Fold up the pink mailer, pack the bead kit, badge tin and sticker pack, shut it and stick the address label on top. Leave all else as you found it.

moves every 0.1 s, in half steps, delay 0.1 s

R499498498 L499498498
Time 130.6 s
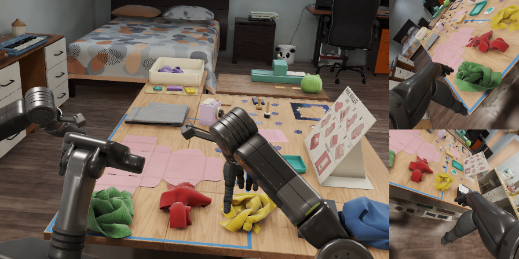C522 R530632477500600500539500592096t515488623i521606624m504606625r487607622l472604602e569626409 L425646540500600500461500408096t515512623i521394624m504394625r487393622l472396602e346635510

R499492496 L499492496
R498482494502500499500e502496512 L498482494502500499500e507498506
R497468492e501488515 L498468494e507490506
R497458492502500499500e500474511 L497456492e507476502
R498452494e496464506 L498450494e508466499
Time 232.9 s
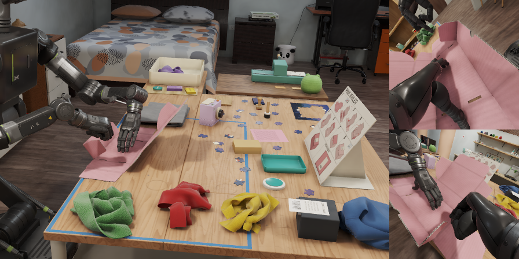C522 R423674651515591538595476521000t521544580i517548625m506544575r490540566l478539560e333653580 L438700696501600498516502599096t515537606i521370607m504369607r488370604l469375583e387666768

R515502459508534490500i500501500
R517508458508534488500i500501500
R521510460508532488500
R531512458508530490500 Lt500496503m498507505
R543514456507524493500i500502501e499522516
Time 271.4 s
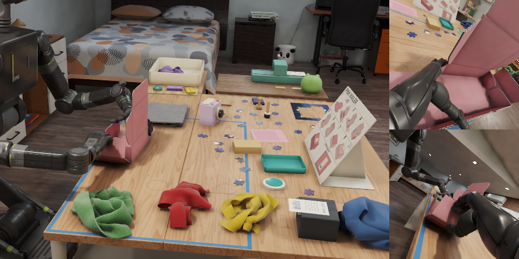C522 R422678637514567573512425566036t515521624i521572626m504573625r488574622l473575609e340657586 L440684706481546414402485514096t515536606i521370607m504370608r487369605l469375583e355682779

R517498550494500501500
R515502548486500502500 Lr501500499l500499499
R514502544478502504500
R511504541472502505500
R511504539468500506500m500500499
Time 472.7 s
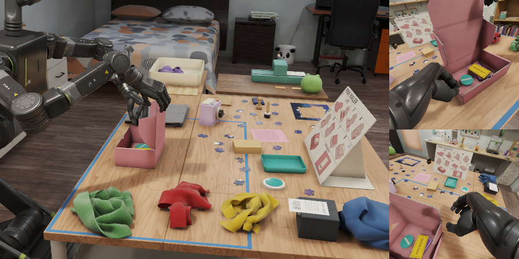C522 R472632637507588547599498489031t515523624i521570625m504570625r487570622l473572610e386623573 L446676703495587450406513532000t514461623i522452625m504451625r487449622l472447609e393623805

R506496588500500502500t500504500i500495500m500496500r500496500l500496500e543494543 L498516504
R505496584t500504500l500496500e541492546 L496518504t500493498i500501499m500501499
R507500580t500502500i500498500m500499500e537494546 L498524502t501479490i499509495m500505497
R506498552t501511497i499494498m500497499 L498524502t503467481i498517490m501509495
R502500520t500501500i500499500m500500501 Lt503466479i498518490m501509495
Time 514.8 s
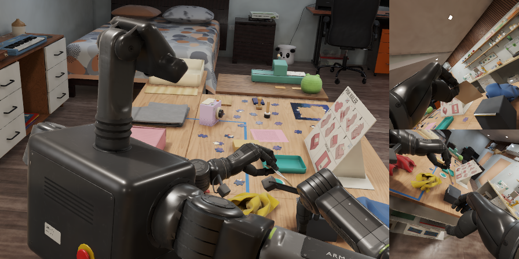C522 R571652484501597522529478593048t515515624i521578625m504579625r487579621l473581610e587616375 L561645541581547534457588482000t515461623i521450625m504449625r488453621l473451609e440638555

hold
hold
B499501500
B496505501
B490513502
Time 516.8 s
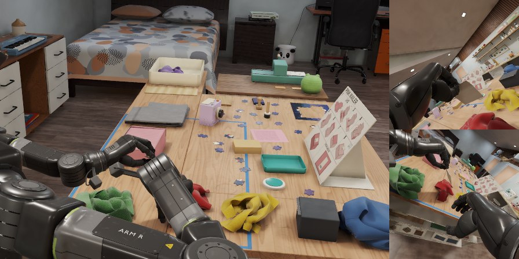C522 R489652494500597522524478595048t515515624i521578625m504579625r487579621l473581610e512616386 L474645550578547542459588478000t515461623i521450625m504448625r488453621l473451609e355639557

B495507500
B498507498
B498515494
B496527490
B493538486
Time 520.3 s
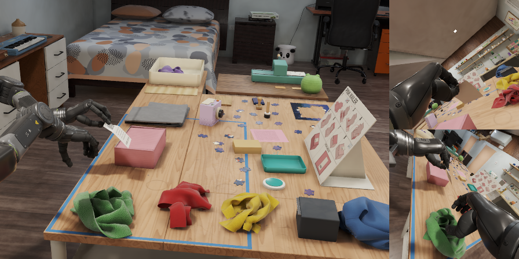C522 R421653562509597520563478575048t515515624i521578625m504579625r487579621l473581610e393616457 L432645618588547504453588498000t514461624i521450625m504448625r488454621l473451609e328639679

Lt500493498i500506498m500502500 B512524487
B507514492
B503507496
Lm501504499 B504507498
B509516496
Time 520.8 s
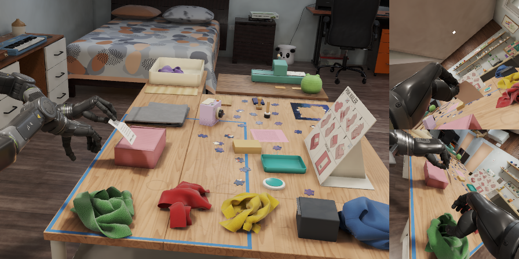C522 R421652572511597520566478572048t515515624i521578625m504579625r487579621l473581610e389616466 L435645627588547499453588500000t514461624i521450625m503448626r488454621l473451609e334639691

B515527493
B521538490
B526547488
B530554486
B531556485
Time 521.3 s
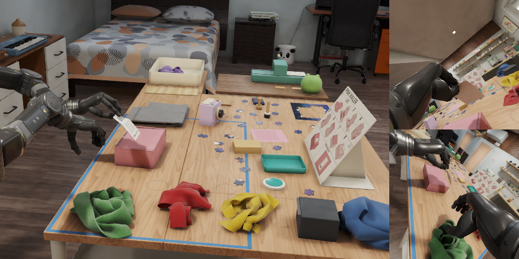C522 R423652586511597520568478570048t515515624i521578625m504579625r487579621l473581610e388616482 L438645641588547497453588502000t514461624i521450625m504449626r488454621l473451609e338639708

Lt501492497m500503498 B533557484
B532556485
B530552486
B526547488
B522540489
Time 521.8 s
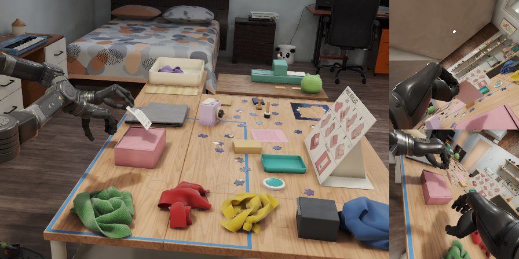C522 R428653613512598519572479566048t515515624i521578625m504579625r487579621l473581610e387616510 L446645667588547492453588504000t515461623i521450625m504449625r488454621l473451609e350639739

B516529492
B511519495
B504508498
hold
hold
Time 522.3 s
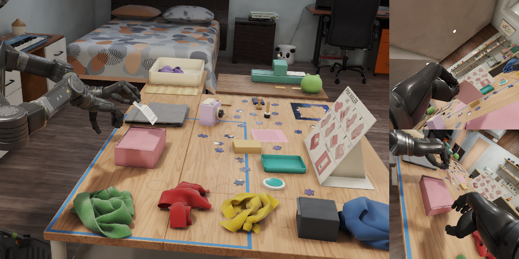C522 R430652626513598518574479564048t515515624i521578625m504579625r487579621l473581610e386616524 L450645680588547489453588505000t515461623i521450625m504449625r488454621l473451609e356639754

hold
hold
hold
hold
hold
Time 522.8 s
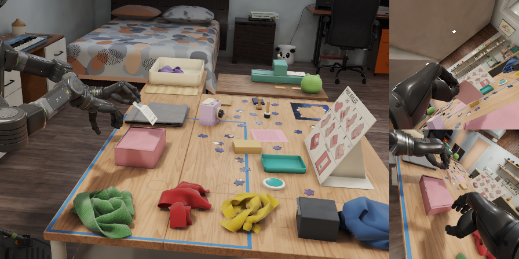C522 R430653625512597519574478564048t515515624i521578625m504579625r487579621l473581610e386616524 L450645679588547490453588506000t515461623i521450625m504449625r488454621l473451609e356639753

hold
R516498511494486501500t500505500i500495500m500495500r500495500l500497500 L502524490500498500500
R534500525489474502500 L506550479500496500500
R543500530487468504500i500495500m500495500l500497500 L506560477500496500500
R543500529487466504500t500504500i500495500m500495500r500495500l500497500 L503554484
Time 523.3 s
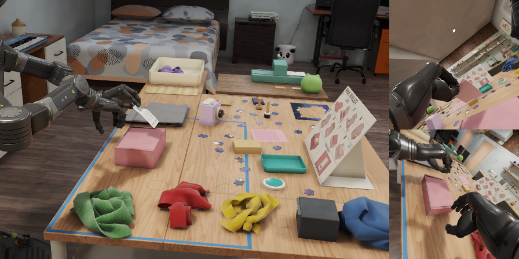C522 R433653627510598516568481571041t515519624i521574625m504575625r487575621l473578610e390616527 L451650677588547491453588505000t515461623i521450625m504449625r488454621l473451609e357642751

R542498528487466504500t500503500i500495500m500495500l500497500 L496544491500498500500
R539496530487466504500t500503500i500495500m500495500r500496500l500497500 L489540496
R539498530487468504500t500503500i500495500m500495500r500496500l500497500 L484538499
R539500530489468502500t500504500i500495500m500495500r500496500l500496500 L481538503
R539502532489468502500t500504500i500495500m500495500r500496500 L479534504e488514500
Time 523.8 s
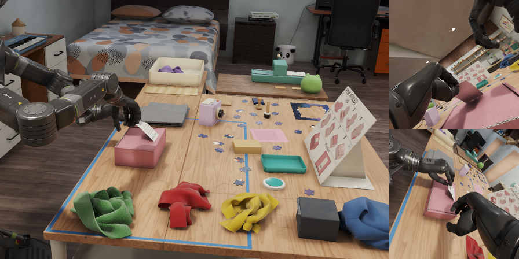C522 R445653634503600506544493590029t515523624i521567625m504568625r487569621l473574610e402617539 L450663674588547492453588505000t515461623i521450625m504449625r488454621l473451609e356650746

R538502534489470502500t500504500i500495500m500495500r500496500l500496500 L477534504e488512500
R537506540489472502500t500504500i500495500m500495500r500496500l500495500 L479534504e488514500
R533514543489476502500t500504500i500495500m500495500r500496500 L481532505e488516498
R528524554492482500500t500504500i500495500m500495500r500496500l500495500 L487520502e492510499
R524532566496488499500t500504500i500495500m500495500r500496500l500495500 Le498504498
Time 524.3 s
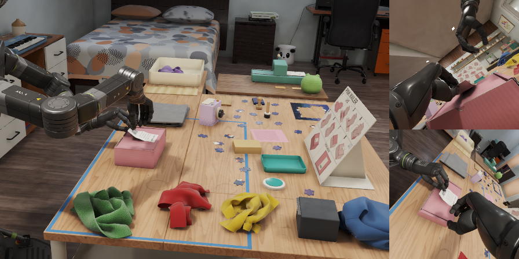C522 R455656643499600497519503598016t515529624i521560626m504560625r487563621l473568610e412618556 L445672674588547492453588504000t515461623i521450625m504449625r488454621l473451609e352654746

R520542575498494500500t500504500i500494500m500495500r500496500l500494500
R517544574t500504500i500494500m500495500r500496500l500494500 L498498502
R509528551t500504500m500495500r500496500l500494500 Lt502492498m500504498r500501500
R501510518t500504500r500495500l500494500
Rt500504500r500495500l500494500
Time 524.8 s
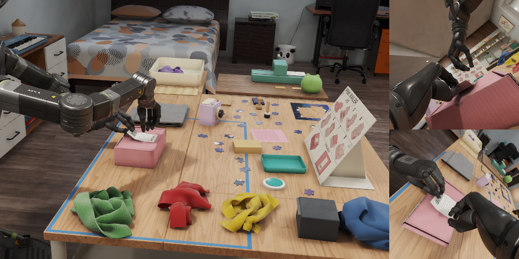C522 R460665660498600494513506599002t515535624i521552626m504553626r487557621l473559610e418622574 L445673675588547492453588504000t515461624i521450625m504449625r488454621l473451609e352654746

Rt500505500r500495500
Rt500505500
Rt500505500
R498496500t500505498i500497498m500498499
R496494497t502517493i499490496m501495498
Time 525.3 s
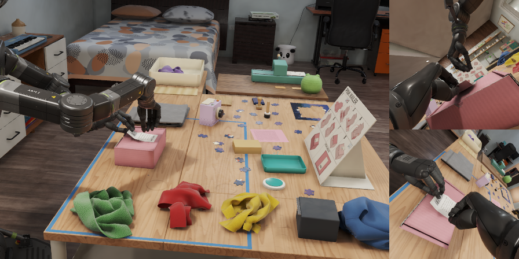C522 R460666661499600495513505599000t515540625i521552626m504551625r487551621l473554610e418622574 L445673675588547492453588505000t515461624i521450625m504449625r488455621l473451609e352654746

Rt503523489i498486494m501494497
R496496499t502515494i499490496m501497498
Rt501505498i499494498m500499499
Rt501500500i501497499m500501500
R500504510m499500500e502496509
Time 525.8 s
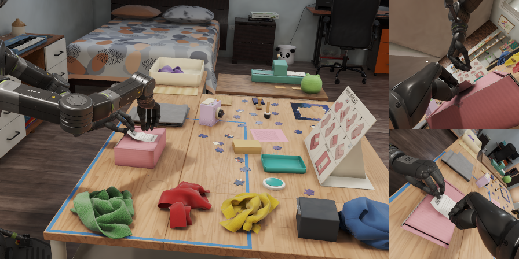C522 R460665660499600495513505599000t515544623i521551626m505549625r487551621l473553610e417622574 L445673675588547492453588505000t515461624i521450625m504449625r488455621l473451609e352654746

R503518529t500501499e505502529
R504530543e504510543
R504534542
R504532531m501500500
R501530525
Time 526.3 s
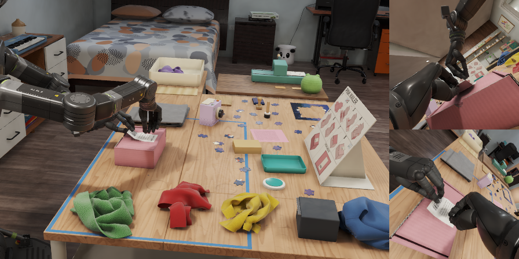C522 R461671667499600495513506599000t515541623i522551626m504549625r487551621l473553610e418623581 L445673675588547492453588505000t515461624i521450625m504449625r488455621l473451609e352654746

R501528518
R500522508
R498516502
hold
Ri500499500
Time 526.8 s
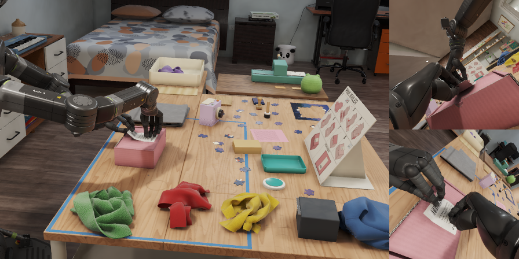C522 R461677672499600495513505599000t515541623i521550625m505549625r487551621l473553610e418626586 L445673675588547492453588505000t515461624i521450625m504449625r488454621l473451609e352654746

hold
Rt500502499
L498496500t501495498i500503499m500502499
L498494500t500499500i500501500m500501500
Ri500501500 L498492500t500501500i500499500m500499500r500499500l500499500
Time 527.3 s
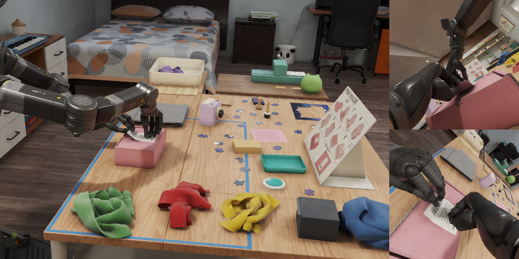C522 R461677672499600495513505599000t514540623i522549625m505549625r487551621l473553610e418626586 L445673675588547492453588505000t515461624i521450626m504449625r488454622l473451609e352654746

L496492499t500502500i500498500m500498500r500498500l500498500
L487492502t500502500i500494502m500497500r500497500l500497500
L475492503t500501499i500493501m500496500r500496500l500496500
L460494505t500506499i500486500m500490500r500490500l500491500
L452494505t500511499i500486500m500488500r500486500l499484500
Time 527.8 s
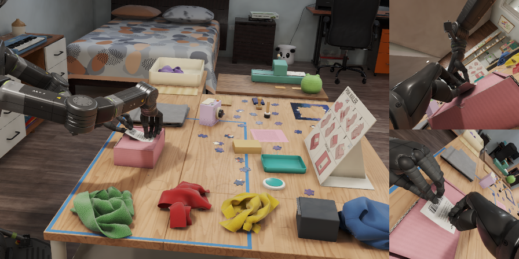C522 R461677672499600495513505599000t514540623i522550625m505549625r487551621l473553610e418626586 L442672675588547492453588504005t515466624i521448626m504446625r488451621l473448609e351654747

L456494506t500511499i500489499l500487500
Lt500506500r500490500l500491500
L494498501t500499501
Lt500495501
hold
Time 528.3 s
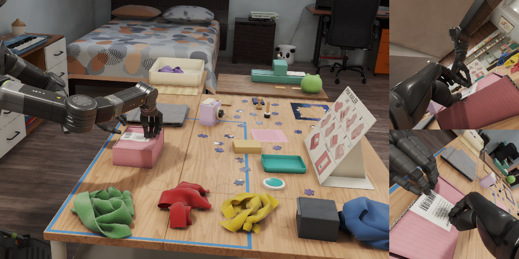C522 R461677672499600495513505599000t514540623i522550625m505549625r487551621l473553610e418626586 L435671676588547492453588504026t515476624i521435626m504434626r488435621l473433609e346654750

hold
hold
L500500498
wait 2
Ri500499500
hold
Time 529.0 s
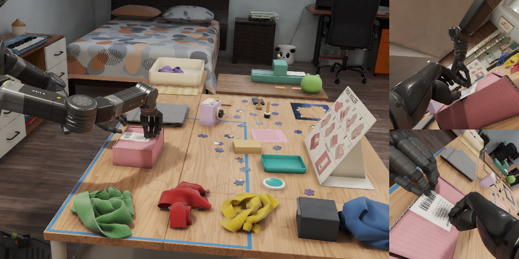C522 R461677672499600495513505599000t514540623i522550625m505549625r487551621l473553610e418626586 L435672676588547492453588504022t515472625i521435626m504434626r488434621l473432609e346655750

hold
R501504496
R503502493
R506502489
R507502487
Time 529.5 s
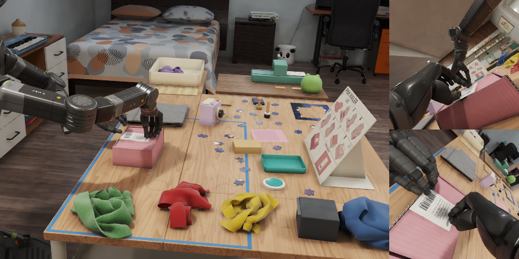C522 R462677671499600495513505599000t514540623i522550625m505549625r487551621l473553610e418626586 L435672676588547492453588504022t515472625i521435626m504434626r488434621l473432609e346655750

R507502487
R507502485
R507502485t501503500
R507502487i499499499
R504502489
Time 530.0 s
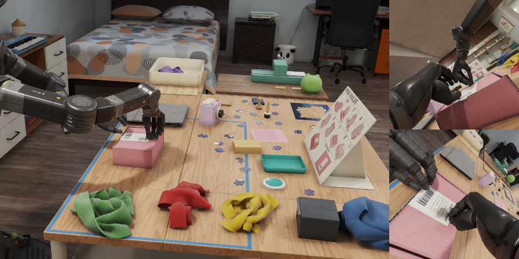C522 R464677669499600495513505599000t514540623i522550626m505549625r487551621l473553610e418626585 L435672676588547492453588504022t515472625i521435626m504434626r488434621l473432609e346654750

Rt501503499
hold
hold
R498492498 L491480527t500504500i500496500m500496500r500496500l500495500e491478527
R496484499 L483462556500504500500t500510500i500490500m500490500r500490500l500490500
R479484512501500506500 L484456574502510502500t500515500i500485500m500485500r500488500l500488500
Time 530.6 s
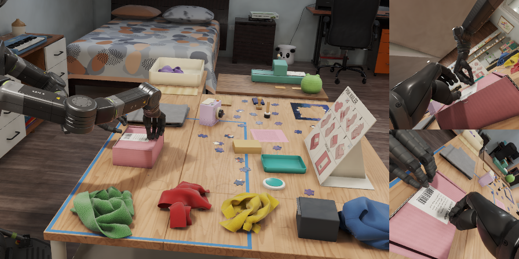C522 R464677668499600495513505599000t515541623i521551625m505550625r487551621l473553610e418626584 L435670678588547492453588505024t515473625i521434626m504434626r488434621l473431609e346653752

R465494522502500513500 L488462577501516506500t500517500i500483500m500483500r500486501l500483500
R470510519502500511500 L493466580502520509500t500514500i500486500m500487500r500486500
R489518506 L497472581502526509500
R498514500 L501474584502530511500l500498499
L503478582504532513500
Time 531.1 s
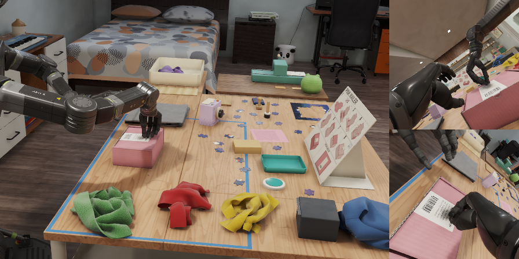C522 R459677672493600496513505599000t515541623i521551625m505549624r487551621l473553610e418628586 L432661698583552480450586513065t515493625i521413626m504413626r488414622l472411609e331637769

R499500496 L504484568504528511500
R499494496 L502488553502522509500e475472514
R499488496 L502490545502518509500e490462512
R494484497 L501490537503516507500e498460510
R475488501t501503500i500497499e502490490 L498494520
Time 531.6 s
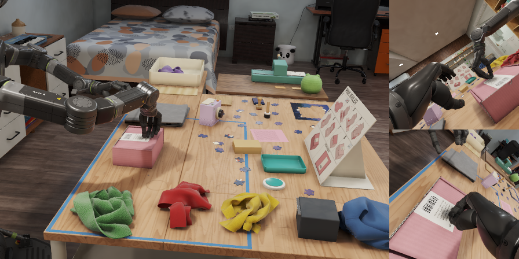C522 R459676671493600496513505599000t515541623i521551625m505550625r487551621l473553610e418627586 L432658714572560464447580528067t515494625i521412626m504413626r488412621l473414610e321626775

R463498503 L497496504500504502500
R471512501
R490520498t501503499
R498514498
R500502498
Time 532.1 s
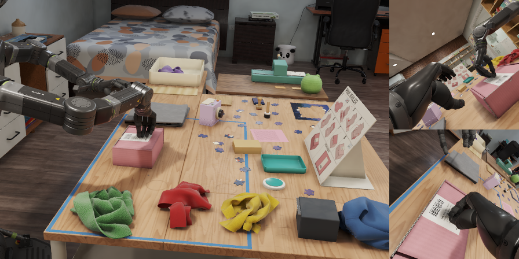C522 R454677672493600496513505599000t515541624i522551625m505549624r487551621l473553610e418627583 L432657718569561461447579530067t515494625i521412626m504413626r488412621l473414610e321623776

R501490496
R494482497
R476484499
R465496504
R475512501
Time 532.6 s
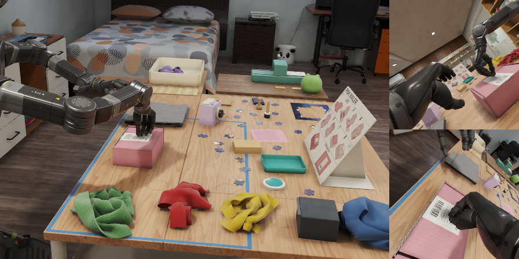C522 R452675672493600496513505599000t515541624i522551625m505550625r487551621l473553610e418627582 L433658717569561461447579530067t515494625i521412626m504413626r488412621l473414610e321623776

R490518498
R498514498
R500502498
R501490496i500498500
R494482497
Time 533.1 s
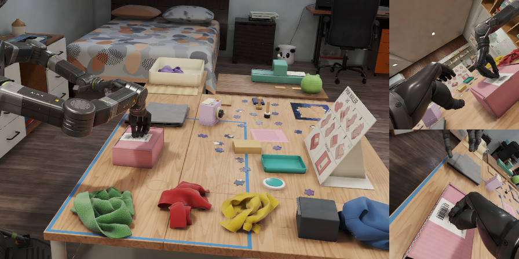C522 R449677673493600496513505599000t515541624i521550625m505549624r487551621l473553610e417628581 L432657717569561461447579530067t515494625i521412626m504413626r488412621l473414610e321623776

R478484500
R465496504
R473512501i499498499e499500496
R490518500
R498510498
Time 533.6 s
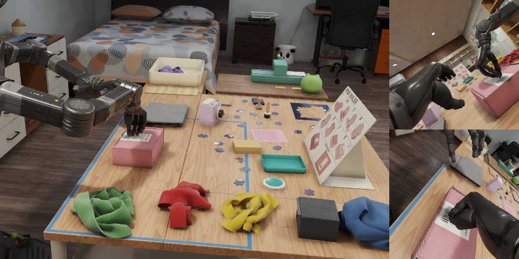C522 R444677673493600496513505599000t515541624i522550626m505550625r487551621l473553610e417627579 L432657717569561461447579530067t515494625i521412626m504413626r488412621l473414610e321623776

R498502498t501503499
R499490496
R493482497
R477484502
R467496502t501503499
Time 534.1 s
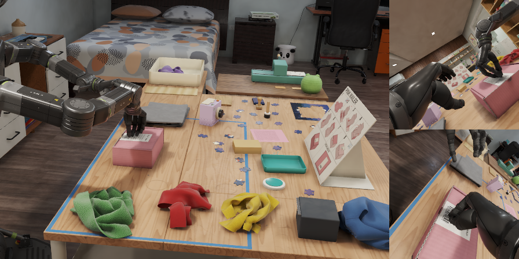C522 R444676673493600496513505599000t514540624i521549625m505549625r487551621l473553610e417627579 L432658717569561461447579530067t515494625i521412626m504413626r488412621l473414610e321623776

R476512499
R490518498i501501500
R498512500
R500498498
R501478494t502513495i499496498m500499500
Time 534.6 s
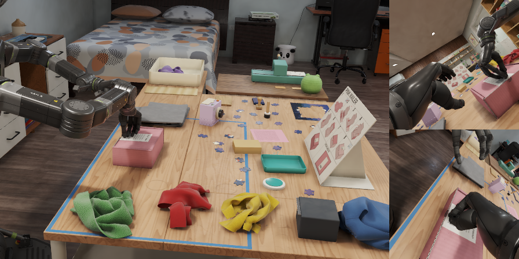C522 R439678674493600496513505599000t514539624i522548625m505548624r487551621l473553610e417628578 L432657717569561461447579530067t515494625i521412626m504413626r488412621l473414610e321623776

R501456492t504528487i498488494m500494498
R500440490t506539477i498481489m500490494
R500442488t507537478
R500464490t507533481i497483491m501491495
Rt508531481i498481489m503491495
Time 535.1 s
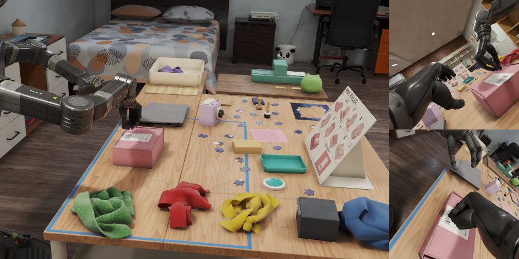C522 R440668672493600496513505599000t512547621i521548625m502549624r487551621l473553610e417624576 L432657717569561461447579530067t515494625i521412626m504413626r488412621l473414610e321623776

hold
Rt507525484i499483491m503492495
Rt505517490i499489495m502493497
Rt503509495i500493498m501495498
Rt502501498i500498499m500497499 L499496496
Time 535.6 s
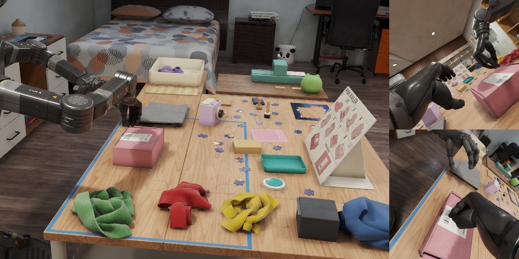C522 R440666672493600496513505599000t513549621i522548624m503551625r487551621l473553610e418623576 L432658717569561461447579530067t515494625i521412626m504413626r488412621l473414610e321623776

R499498496t499492502i498505502m500499500
hold
Rt500495501
Ri501502501m500501500
R498500498
R499516504499500494500
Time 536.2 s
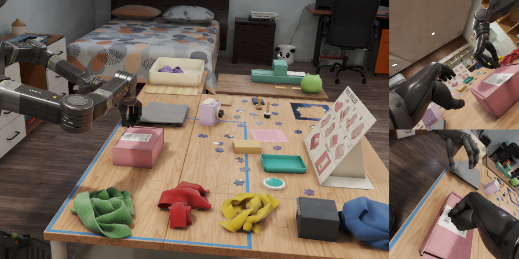C522 R440666672493600496513505599000t513546620i523549625m503550625r487551621l473553610e418623576 L432657717569561461447579530067t515494625i521412626m504413626r488412621l473414610e321623776

R500538510497500483500e501506506
R500546512497500481500
R502538509499500484500t500496501
R501530504500500490500i501502501
R500524500
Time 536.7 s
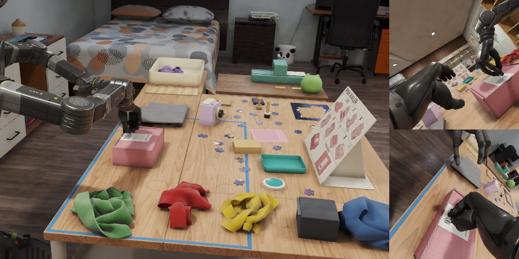C522 R441675674504600494513505599000t513545620i523549625m503551625r487551621l473553610e417625577 L432657717569561461447579530067t515494625i521412626m504413626r488412621l473414610e321623776

R498514498500500498500
R498508498t500508497i499496499m500497499
Rt502523489i498489495m501493496
Rt504533481i498483491m501489494
Rt503522488i497490495m501492496 L498498498
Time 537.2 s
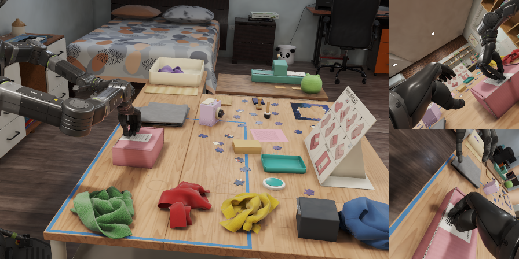C522 R441678675507600495514504599000t513546620i524547625m503550625r487551621l473553610e417627578 L432657717569561461447579530067t515494625i521412626m504413626r488412621l473414610e321623776

R510496492t501509495i500497499m502495498
R526482491t500498500i503500501m502498500
R540480491t498488505i500507503m501501501
R544486492t497486506i500506502m501502501
R538504491
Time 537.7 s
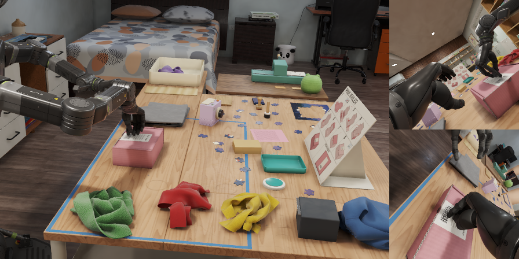C522 R445676674506600494514505599000t514555616i525546624m503548624r487550621l473553610e417626578 L432657717569561461447579530067t515494625i521412626m504413626r488412621l473414610e321623776

R528514493t497488505
R515516497i501503501
Rt496488504
R501484496
R501452496t495488503i502504501e507470497
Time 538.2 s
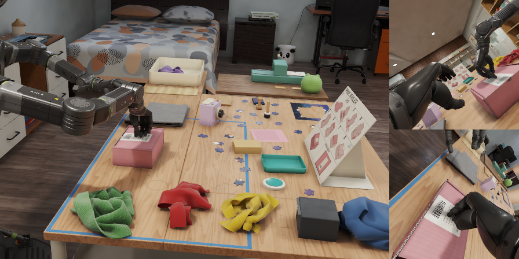C522 R452677673506600494513505599000t514553617i524548625m504548625r487550621l473553610e417627580 L432657717569561461447579530067t515494625i521412626m504413626r488412621l473414610e321623776

R500446498
R498470498
R496492497i502504501
hold
R498496498t495490503
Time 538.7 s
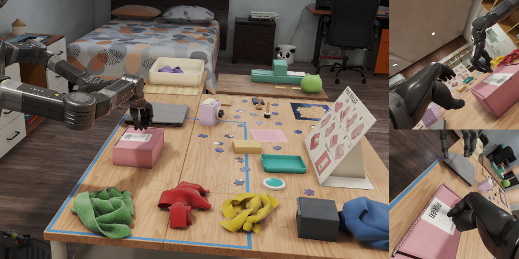C522 R452670673506600494514505599000t514551616i525548625m504547624r487550621l473553610e418622580 L432657717569561461447579530067t515494625i521412626m504413626r488412621l473414610e321623776

R492480480500502500500t495484505i502510503m499508503r500506501l498504501
R480454457502504500500t495471506i504522504m498524504r499521502l497515503
R469446437504512499500t495459505i504538503m498534504r500531501l498530501
R461454427507520497500t498462502i501532501m500530500r500530499l500528499
R456466420509526498500t501476500i497525499m502516498r501519498l502520497
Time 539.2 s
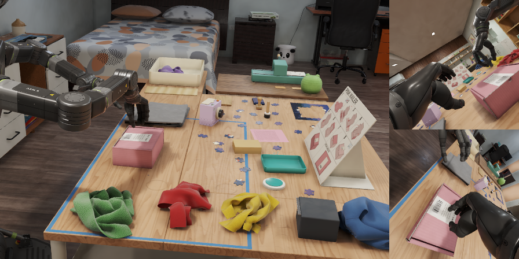C522 R448662664507600496520503598037t510520622i528572629m502574628r487574623l470575612e417619571 L432657717569561461447579530067t515494625i521412626m504413626r488412621l473414610e321623776

R454472420510528500500t502489501i497514499m502510498r501509499l502510497
R452476418510532500500t502498501i498510498m501506499
R452478418511534498500t502501501i498507498
R450478417511534498500t502501501i498504498r500501500l500503499
R449478415510534500500i498504498
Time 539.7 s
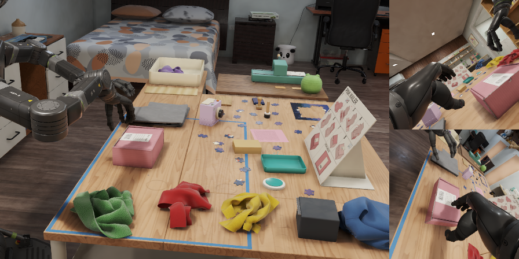C522 R436655643509600503546493588068t513505623i524588629m504588626r488588622l473587610e407617545 L432657717569561461447579530067t515494625i521412626m504413626r488412621l473414610e321623776

R450478417510532500500i499504498
R450480419511532498500i499504498
R462486442506524499500t501500501i500504498
R484492475502510500500i500504498
Ri499504497
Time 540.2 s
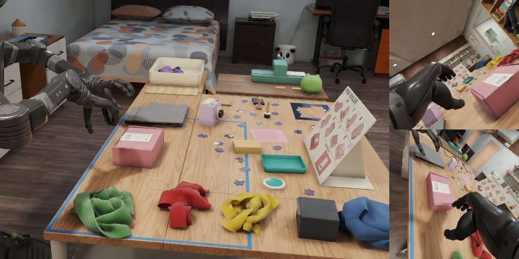C522 R425651624512599509567485573068t514505624i522588629m504588626r488589622l473589609e388614525 L432657717569561461447579530067t515494625i521412626m504413626r488412621l473414610e321623776

R502500502t501501500
hold
Ri500498498
hold
hold
